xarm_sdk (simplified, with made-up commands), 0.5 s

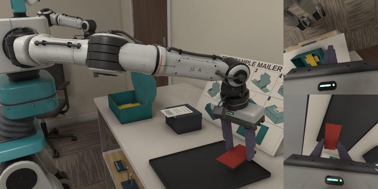R 529 -620 68, 26 3 -96, -11 99 0, 54. L 396 206 161, 0 -7 -100, 34 94 -6, 0. Base. Camera -4 -996 462, 47 82 -33, 86 -51 -5
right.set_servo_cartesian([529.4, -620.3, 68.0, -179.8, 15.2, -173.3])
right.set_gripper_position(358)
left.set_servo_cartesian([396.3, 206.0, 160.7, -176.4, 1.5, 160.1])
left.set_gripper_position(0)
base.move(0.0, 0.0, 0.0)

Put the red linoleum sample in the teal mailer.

right.set_servo_cartesian([509.8, -521.6, 104.2, -180.1, 15.4, -176.2])
right.set_gripper_position(292)
